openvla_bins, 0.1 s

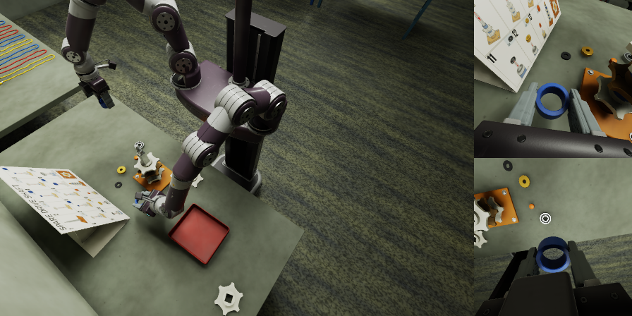R -536 -231 918, -4 52 85, -80 -52 29, 47. L -404 177 942, -78 0 63, 40 -78 49, 47. Base. Camera 1001, 4 -52 -85

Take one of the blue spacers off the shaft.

128 128 128 128 128 128 100 128 135 136 128 128 128 100 128 128 128
